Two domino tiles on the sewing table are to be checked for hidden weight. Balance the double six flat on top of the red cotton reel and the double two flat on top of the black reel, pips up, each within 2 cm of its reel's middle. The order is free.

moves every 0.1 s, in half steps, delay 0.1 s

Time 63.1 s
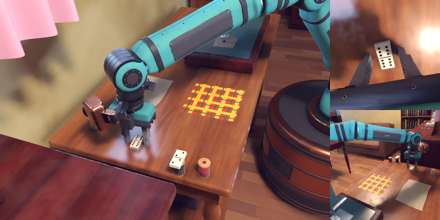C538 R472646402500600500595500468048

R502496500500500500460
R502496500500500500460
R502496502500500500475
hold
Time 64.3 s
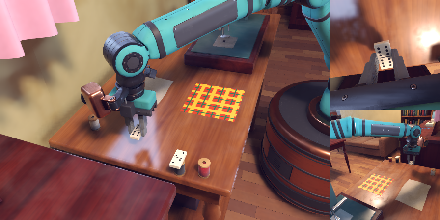C538 R475633400500600500595500468025

R599452436
R608474431
R612490426
R612496426
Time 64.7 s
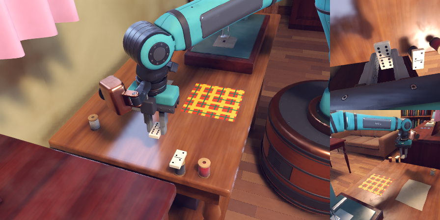C538 R490626390500600500595500468025

R606498431
R596500440
R577498452
R554498467
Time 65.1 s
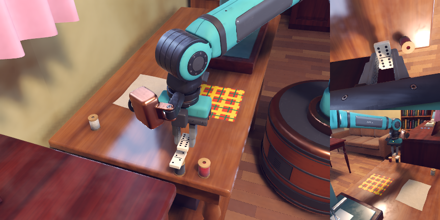C538 R507626378500600500595500468025

R532498480
hold
hold
hold
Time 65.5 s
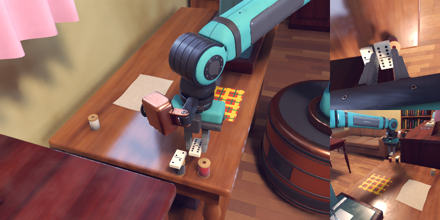C538 R512627375500600500595500468025

R513504492
R524514485
R528528483
R524538485
